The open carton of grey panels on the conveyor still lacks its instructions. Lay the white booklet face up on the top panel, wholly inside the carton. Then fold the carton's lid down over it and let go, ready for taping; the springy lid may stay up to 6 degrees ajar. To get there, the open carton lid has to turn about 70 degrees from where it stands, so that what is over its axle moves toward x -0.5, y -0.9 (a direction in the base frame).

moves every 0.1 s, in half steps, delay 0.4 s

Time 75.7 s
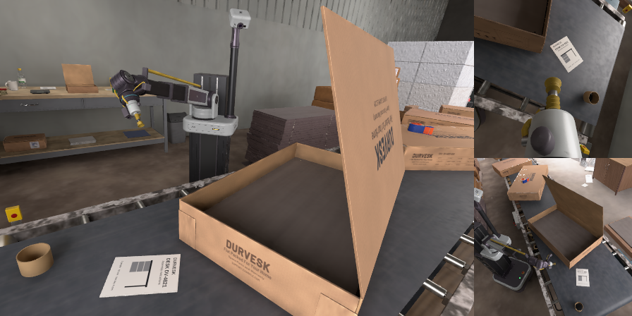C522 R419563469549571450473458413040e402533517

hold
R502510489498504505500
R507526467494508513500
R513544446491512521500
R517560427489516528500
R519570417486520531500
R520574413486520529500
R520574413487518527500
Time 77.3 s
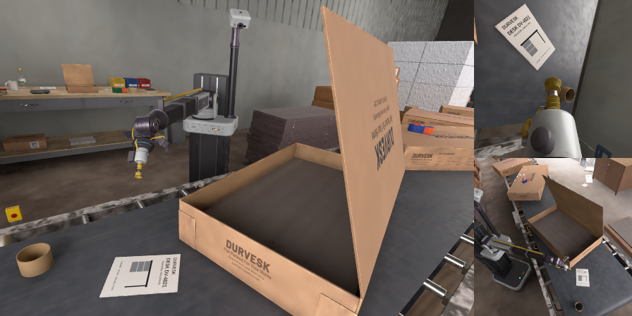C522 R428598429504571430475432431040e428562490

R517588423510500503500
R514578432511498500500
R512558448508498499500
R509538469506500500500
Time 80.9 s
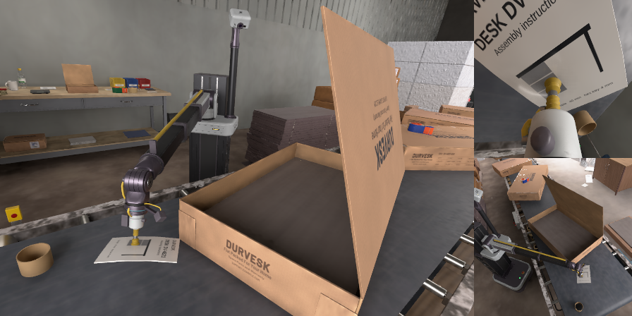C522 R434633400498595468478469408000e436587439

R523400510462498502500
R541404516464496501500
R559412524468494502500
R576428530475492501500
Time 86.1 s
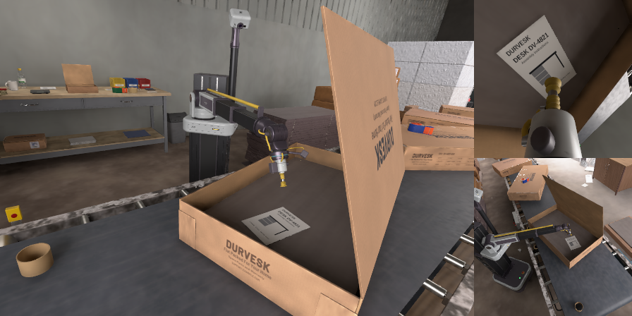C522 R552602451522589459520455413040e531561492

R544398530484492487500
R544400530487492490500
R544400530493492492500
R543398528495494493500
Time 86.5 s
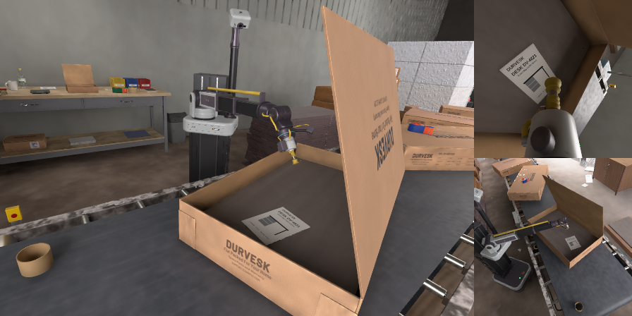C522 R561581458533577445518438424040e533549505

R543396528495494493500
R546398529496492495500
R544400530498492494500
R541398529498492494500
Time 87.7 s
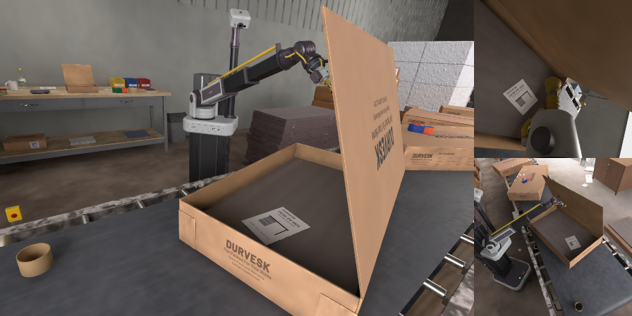C522 R588518476553564444519427434040e549498522

R532390498499498498500
R527390492499498498500
R528388489
R530394484500498500500
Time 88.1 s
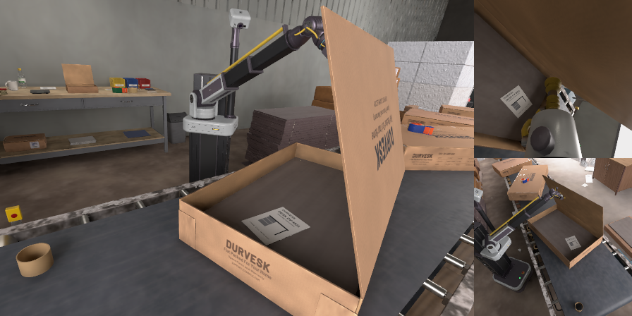C522 R596495479557562445520425437040e555479524

R542418471500498500500
R552456458500498500500
R555508453500498500500
R545550457
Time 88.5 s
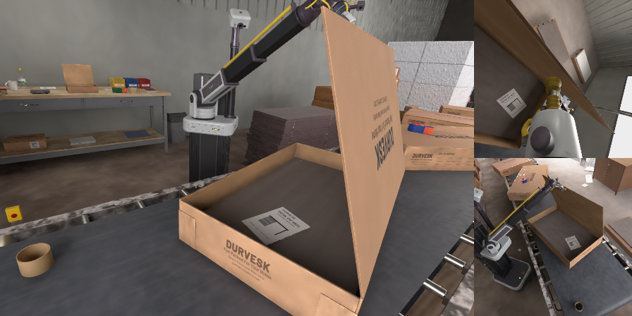C522 R602473478558561446520425437040e561458522

R524564473
R506552489
R496528501
hold
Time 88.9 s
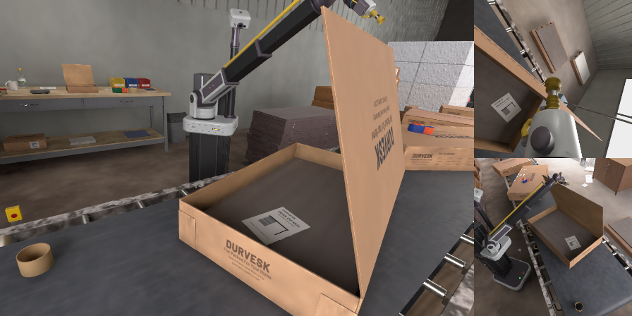C522 R613467470558561447521425437040e570448514

hold
R500500500
R496502501
R485514510
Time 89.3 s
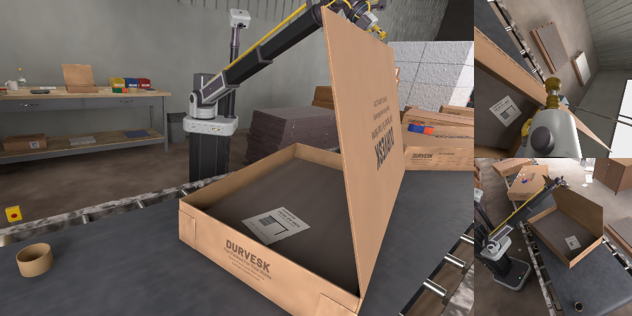C522 R615476467558561447521425437040e573458511

R470526522
R455532535502500499500
R446534543503502501500
R435540549503502501500
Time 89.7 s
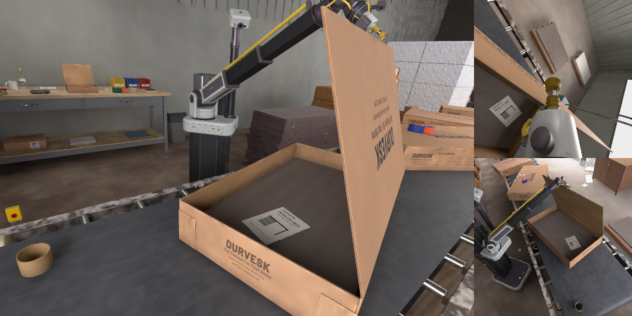C522 R614477468558561447521425437040e573459511

R427546556503502501500
R423554560504502500500
R423558560504502500500
R422564558503504503500
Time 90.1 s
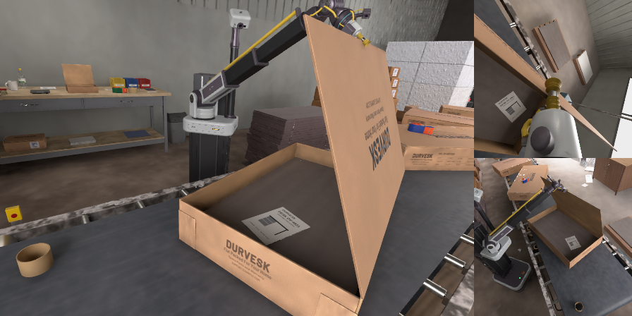C522 R605483475558562447521426436040e565464517

R424566558503504503500
R427570556
R430574553504502500500
R430578553
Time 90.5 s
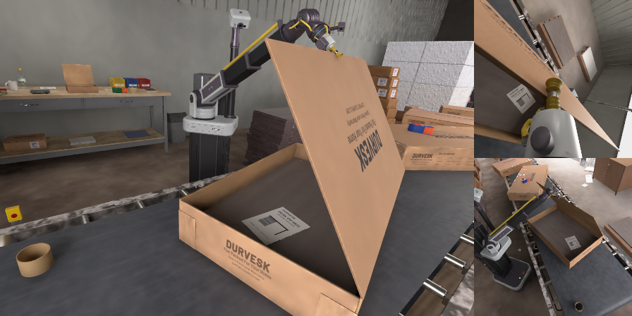C522 R588494487557564448520428434040e550474529

R433580550504504500500
R435584549
R439586547503502501500
R440590545503502501500
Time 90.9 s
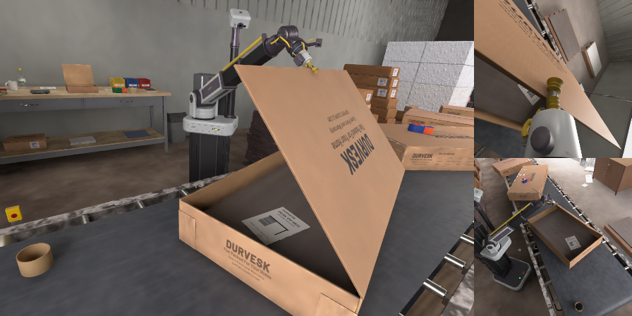C522 R573509498555565448520429432040e536487541

R442592544503504501500
R447594540503504501500
R449596539504502500500
R452600536504502500500
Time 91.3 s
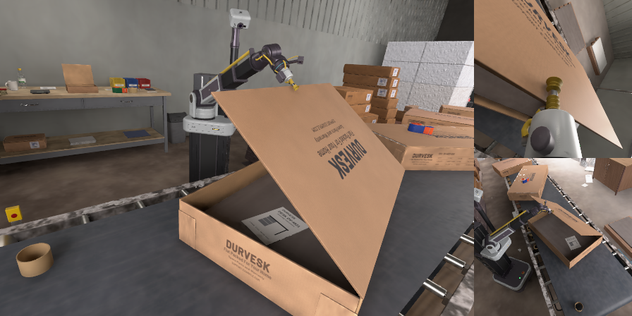C522 R560527508554567448519431430040e523503552

R455602535
R460604530501502502500
R463606527503504501500
R466610524
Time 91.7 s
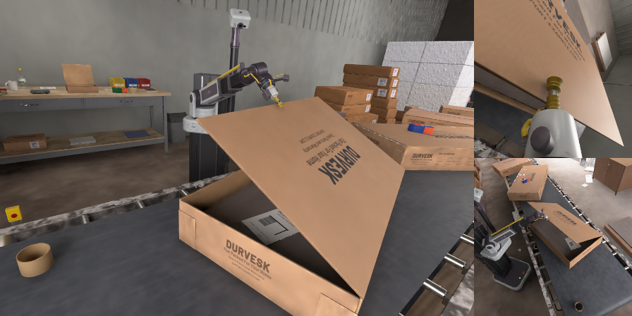C522 R549546516553568449517432428040e513520561

R470608522
R476610520
R479610517502502499500
R484600513
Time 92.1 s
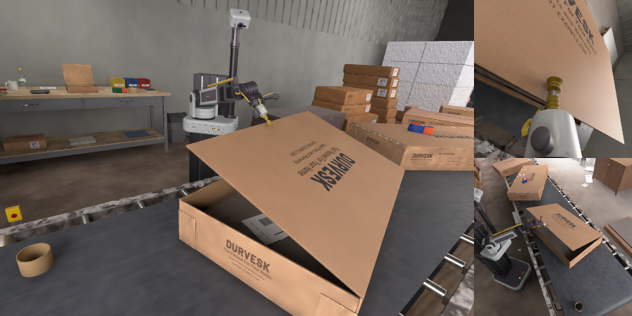C522 R541568522551569449516433427040e505538568

R487588510
R492572507501500502500
R495562504
R497548503
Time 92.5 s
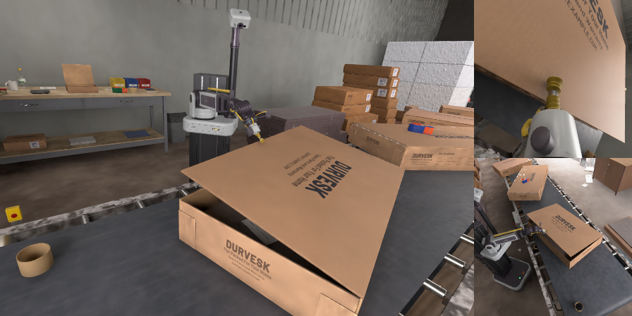C522 R536591526551569449515434427040e500557573

R496540501
R496522501
hold
hold
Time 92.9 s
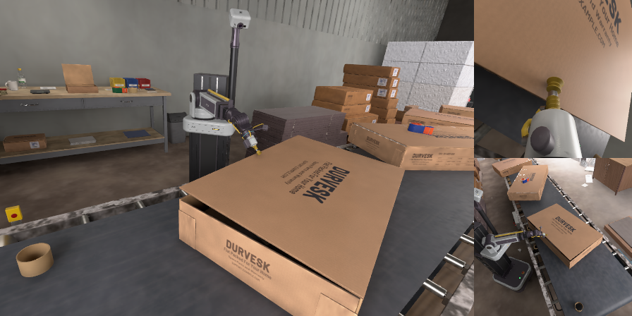C522 R535606527551569449515434426040e499570574

hold
R500492500
R500484500
R500478500
R500476500
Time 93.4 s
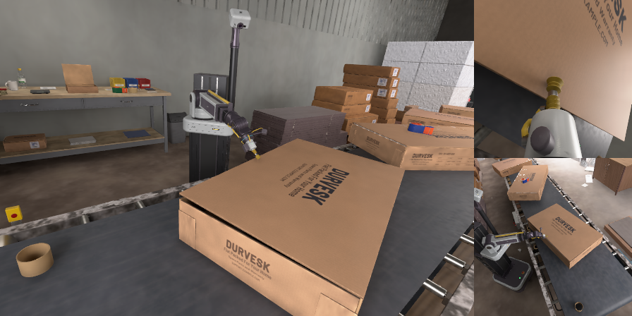C522 R534610528551569449515434426040e498574575

R500474500
R500468500
R497454503
R495438508
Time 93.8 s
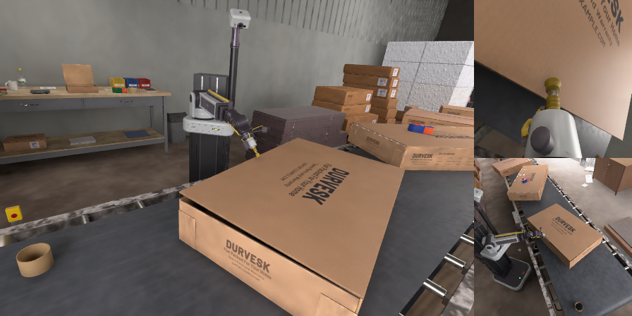C522 R534607528551569449516434426040e498572575

R489424521
R483416533
R477410539
R477408539
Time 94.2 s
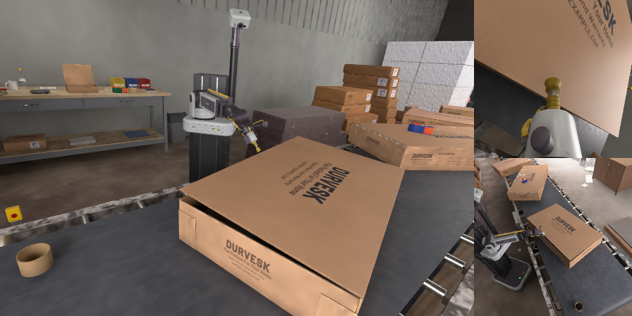C522 R534598528551569449516434426040e498566575

R481420533
R485436527
R491464514
hold
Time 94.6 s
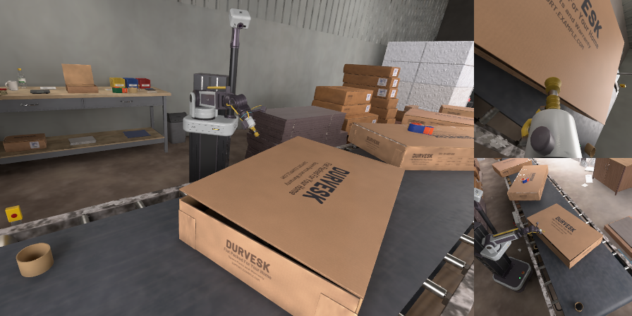C522 R530581535551569449516434426040e495553581

R500500500
hold
hold
hold
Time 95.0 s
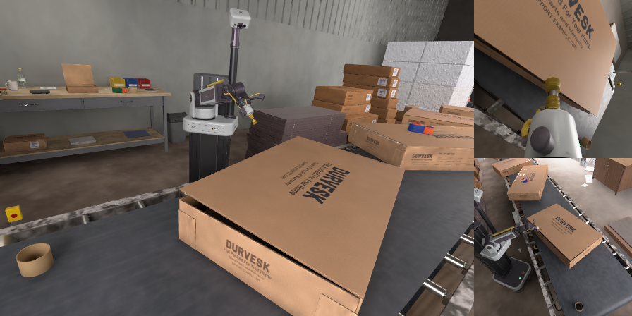C522 R527570540551569449515434426040e492542586

hold
hold
hold
hold
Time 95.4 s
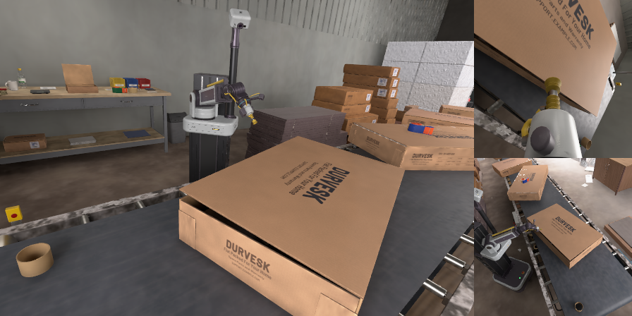C522 R527570540551569449515434426040e492542586

hold
hold
hold
hold
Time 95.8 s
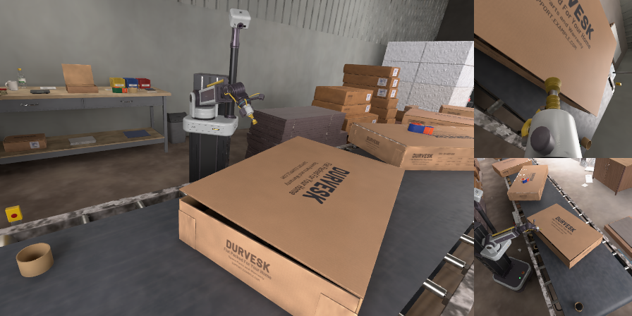C522 R527570540551569449515434426040e492542586

done
